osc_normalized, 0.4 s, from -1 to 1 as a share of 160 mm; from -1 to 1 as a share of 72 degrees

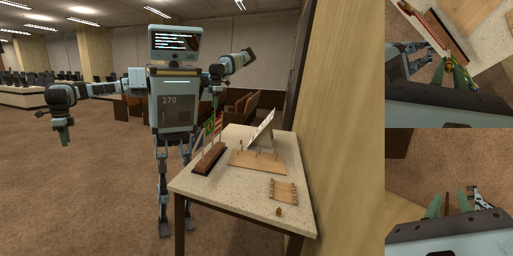R 356 -599 239, 0 0 -100, -100 -4 0, 38. L 296 184 363, 0 1 -100, 99 -11 0, 23. Base. Camera 1283 -308 568, -90 32 -31, 33 94 2

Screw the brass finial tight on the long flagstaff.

[0.000, 0.000, 0.000, 0.000, 0.000, 0.000, 0.31, 0.001, 0.003, 0.001, 0.000, -0.001, 0.000, 0.69, 0.000, 0.000, 0.000]
